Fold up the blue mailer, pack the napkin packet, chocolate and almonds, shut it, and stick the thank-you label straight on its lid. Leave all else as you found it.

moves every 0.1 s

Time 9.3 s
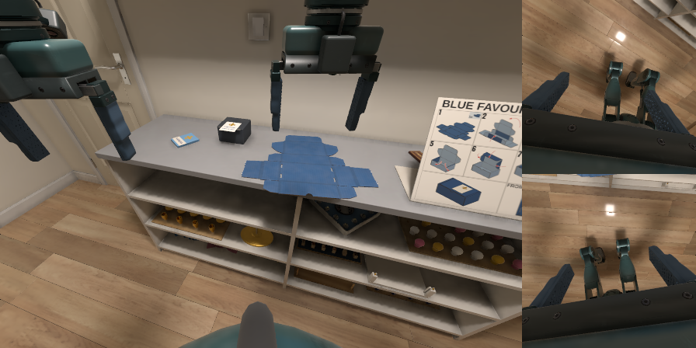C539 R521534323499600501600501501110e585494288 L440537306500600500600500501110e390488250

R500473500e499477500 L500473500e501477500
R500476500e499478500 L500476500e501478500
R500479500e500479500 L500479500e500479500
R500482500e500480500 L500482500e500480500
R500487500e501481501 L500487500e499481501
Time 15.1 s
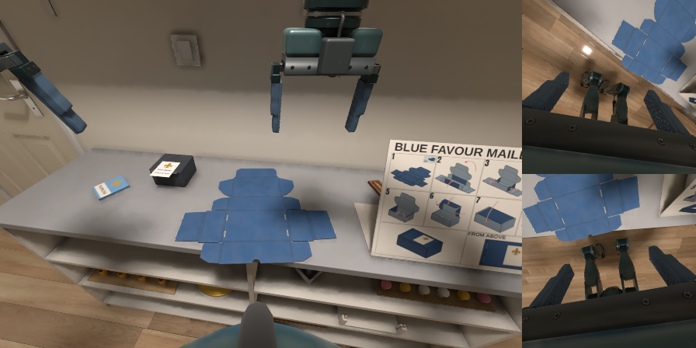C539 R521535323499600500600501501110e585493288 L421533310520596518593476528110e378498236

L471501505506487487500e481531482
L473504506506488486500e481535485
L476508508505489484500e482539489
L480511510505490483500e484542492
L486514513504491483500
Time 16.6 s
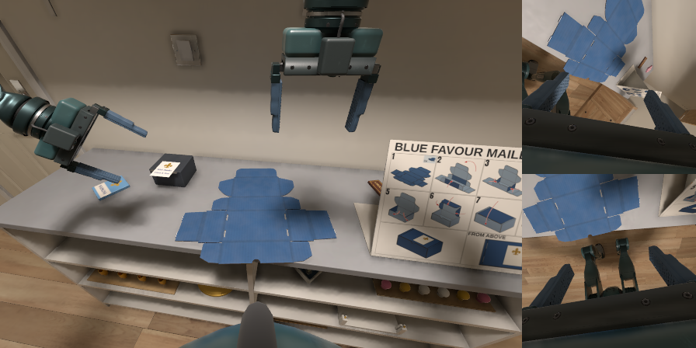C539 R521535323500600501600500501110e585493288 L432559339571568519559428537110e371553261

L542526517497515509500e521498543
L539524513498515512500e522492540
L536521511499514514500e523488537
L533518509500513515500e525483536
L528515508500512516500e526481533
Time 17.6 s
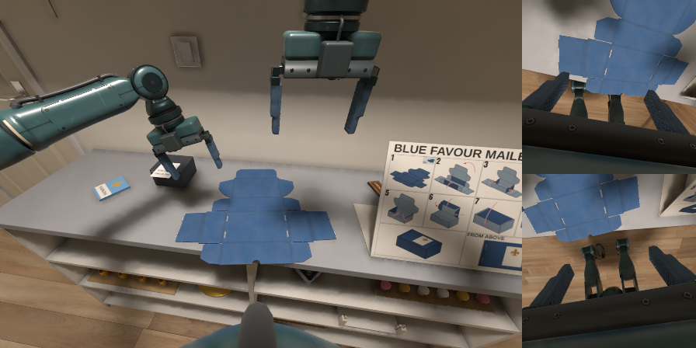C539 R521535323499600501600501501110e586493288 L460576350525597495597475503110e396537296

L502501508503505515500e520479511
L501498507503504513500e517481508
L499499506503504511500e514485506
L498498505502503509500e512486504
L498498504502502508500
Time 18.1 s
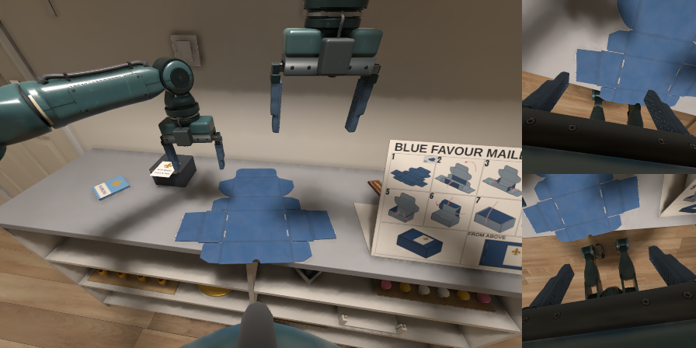C539 R521535323499600501600501501110e585493288 L459575353504600499600496495110e405527300

L499498503502501506500
L499499502
hold
L500500500500500500500
hold
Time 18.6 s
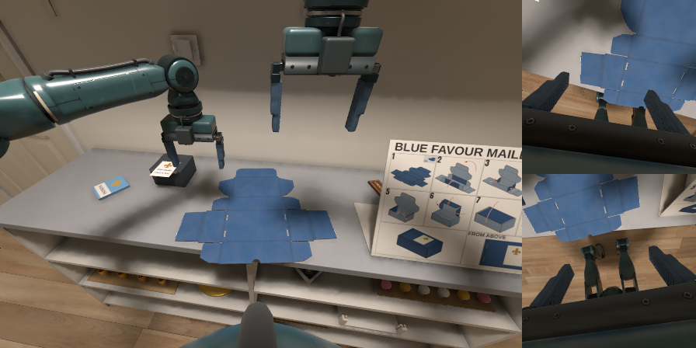C539 R521535323499600501600501501110e585493288 L459575354500600500600500495110e407526300

hold
R498502499496508509460 L500500500500500500460
R496504499491517520460 L500500500500500500460
R493501500486526529460e534522497 L501500500500500500460
R489496503482531533460e536524494 L500500500500500500460
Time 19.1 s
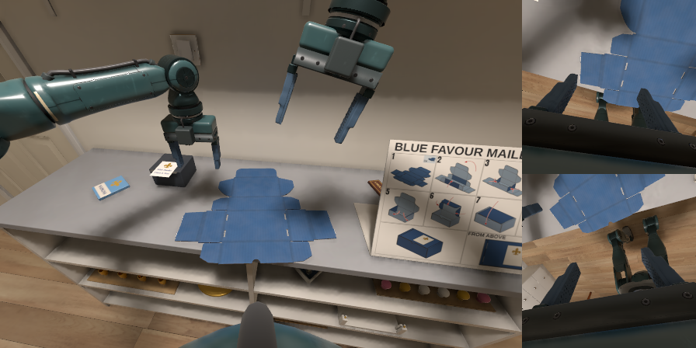C539 R518535323467594491591529472085e594499287 L459575354500600500600500495083e407526300

R486488506479534534460e534526493 L499500500500500500460
R486481511477534534460e530526492 L500500500500500500460
R488475517475533533460e526524491 L500500500500500500460
R491471522473533532460 L500499500500500500460
R495468528471532531460 L500500500500500500460
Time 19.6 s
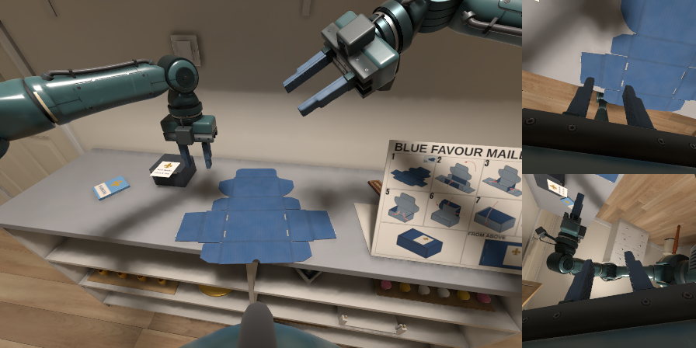C539 R512523332415552495530540413040e609512283 L459575354500600500600500495038e407526300

R500466533470531530460 L500500500500500500460
R505466538469530530465 L500500500500500500466
R510468542467529530500
R514473546466528530500e507508495
R518477548465527530500e504504497
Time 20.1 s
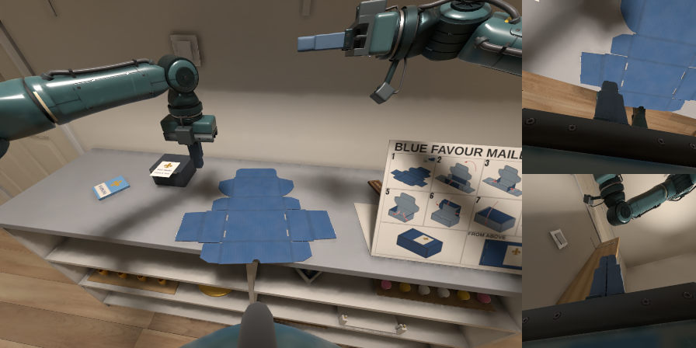C539 R516508351403509524475488404000e615519281 L459575354500600500600500495000e407526300

R522482550464526530500e502503499
R525489550464524530500e500501501
R526497550464523530500
R525504548463523530500
R524512546463523530500
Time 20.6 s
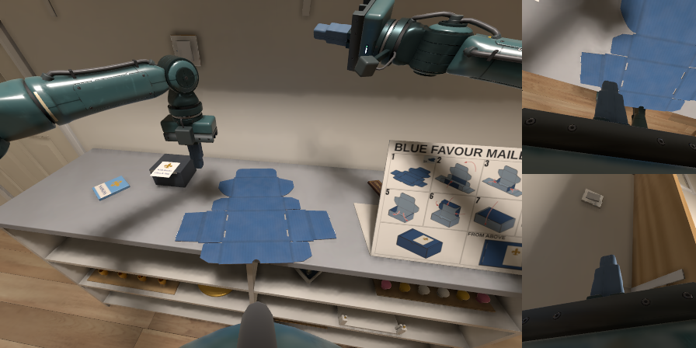C539 R531504380428491569472413459000e614519281 L459575354500600500600500495000e407526300

R523519542463522530500
R521528537462522530500
R518534532462523530500
R513541524462524528500
R508548517462524527500e477484511
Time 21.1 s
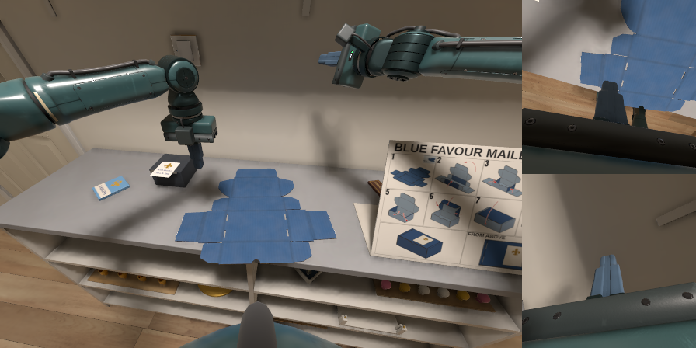C539 R541522397462518591524407528000e606510285 L459575354500600500600500495000e407526300

R504552507462525526500
R500557498461526525500
R495558487460527522500e477495515
R491559476459528520500e476497515
R489557464459529517500e476499515
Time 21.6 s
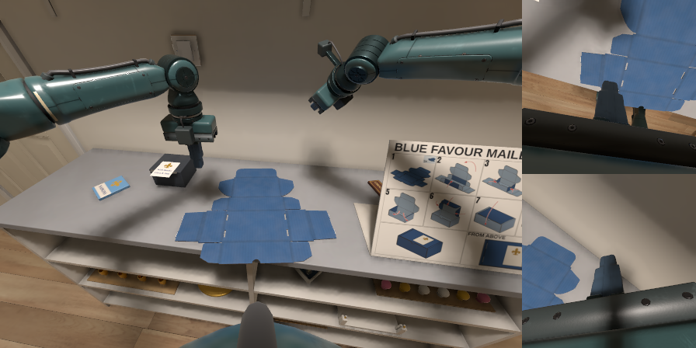C539 R539552391486569571577462552000e594507293 L459575354500600500600500495000e407526300

R488554454458530513500e477502514
R488548444458531509500e478502513
R489541438458530505500e480504512
R494529439462527502500e485504509
R499519447468522499500e490505507
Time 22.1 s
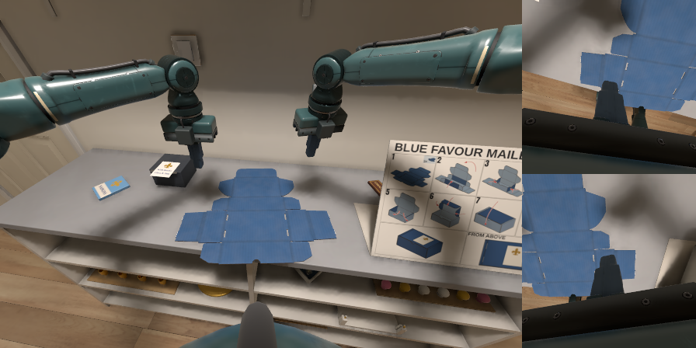C539 R534573361499599511599499515000e584508299 L459575354500600500600500495000e407526300

R501509468481512499500e495503504
R501503489493504500500
hold
hold
hold
R500500500
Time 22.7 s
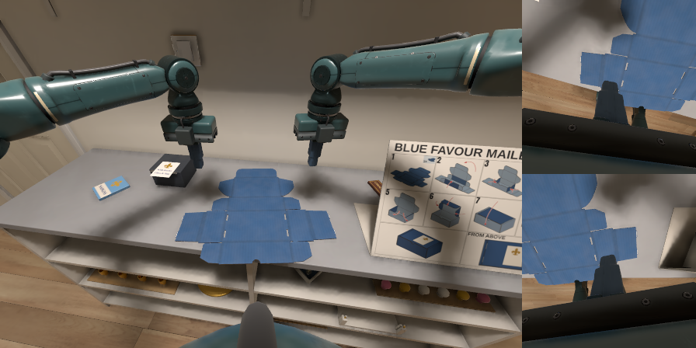C539 R534575356500600500600500509000e583509300 L459575354500600500600500495000e407526300

R490509503 L497514505
R471524508 L492538514
R457536513 L489558519499500500500e505525507
R453539514 L490564518e507527507
R458542512500500500500 L494564512e507529506
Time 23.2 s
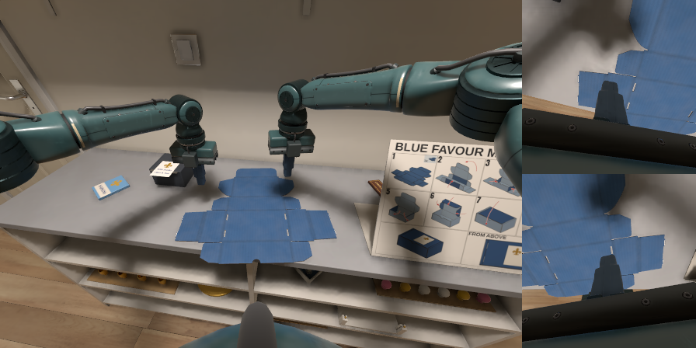C539 R517589361500600500600500509000e569517307 L455598361500600499600500495000e408535303

R466547509e464531513 L498565505
R478554506e474532510 L499559501
R491558503e485532507 L500546500
R499554501e492530504 L500530500
R501542500e495522502 L501513500
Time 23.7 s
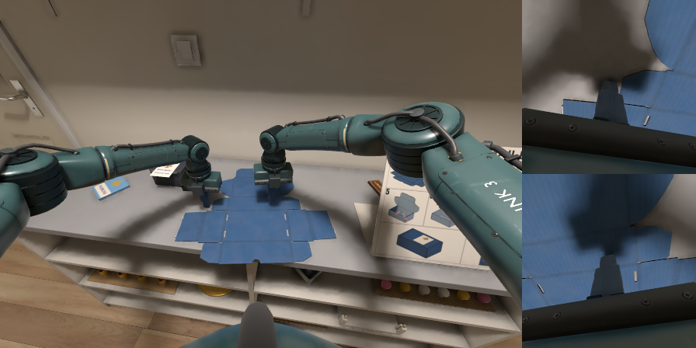C539 R509615363500600500600500508000e556534312 L455622362500600499600500495000e411547304

R500526500e496514501
R500512501e499506500
hold
hold
R500504501 L504503500
R500505501 L507501501500499500500
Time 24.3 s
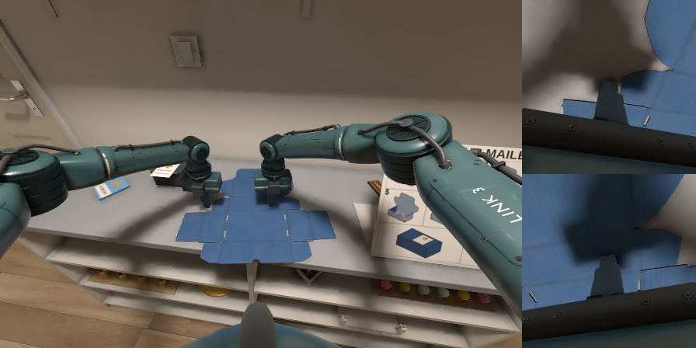C538 R509621363500600500600500509000e555538313 L455622362500600500600500495000e412547305

L510501501
L509501501501500500500
L506500501510500499500
L506499501520500498500
L506498501526501497500
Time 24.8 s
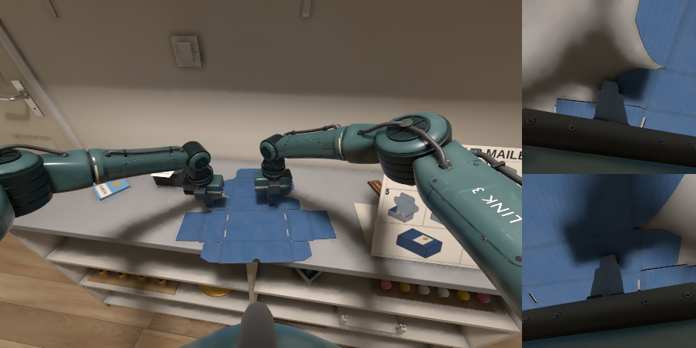C538 R509621364500600500600500509000e555538313 L457621363499599515600501497000e408546303

L506496500525500496500
L507496499516492489500
L507496498506485482500
L507496498501489477500
L509494499501497477500
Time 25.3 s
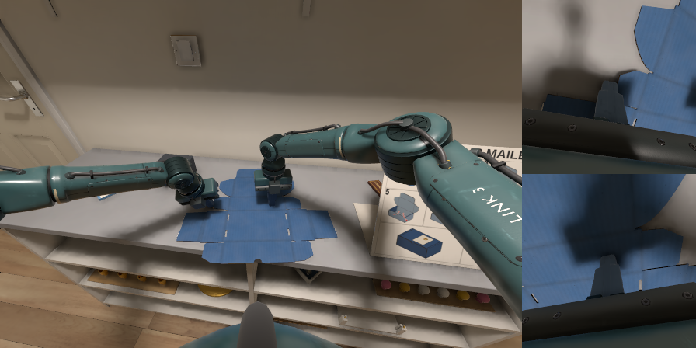C539 R509621364500600500600500509000e555538312 L458620362517590539597477511000e395548295

L513490501501505484500
L518486501499509494510
L524486502494509502509
L528490502489506508517
L526497503485504514500
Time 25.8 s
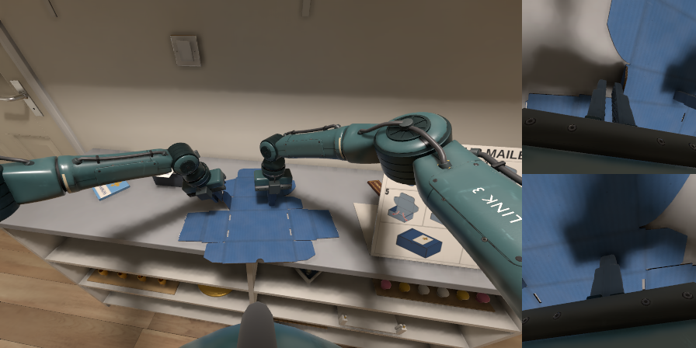C539 R509621364500600500600499509000e555538313 L467614363522594528597477503015e398547297

L524504502482503517518
L520516501482502516500e559500526
L514523501485501514508e555506519
L506517501492501509500
R501503499
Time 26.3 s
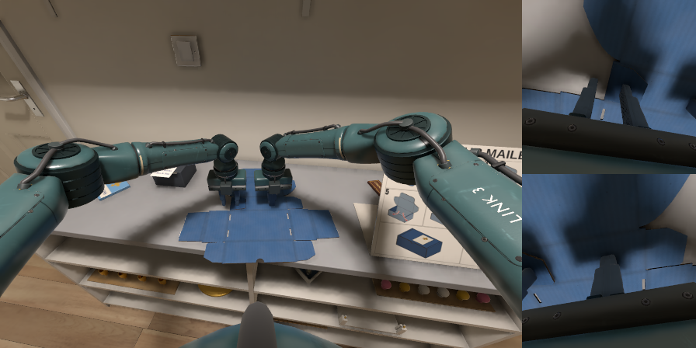C539 R509621364500600501600499508000e555538313 L475620363500600503600500502033e424547309

R509491499 L501504500500500500500
R522479500
R538481502 L501504500
R549493501
R554502502
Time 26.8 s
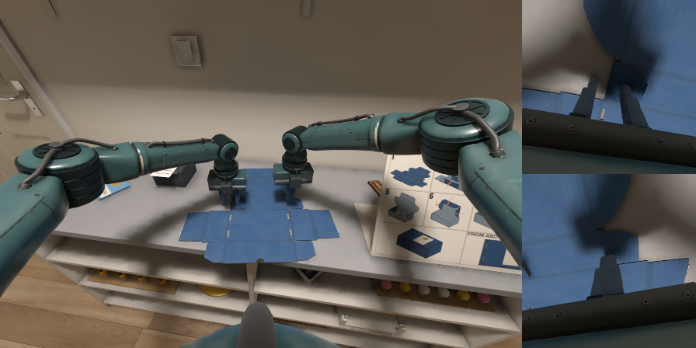C539 R527615364500600500600500509000e569532311 L475620363500600503600500502034e424547309

R552506502
R535516501
R516524500
R504518501
R501507501
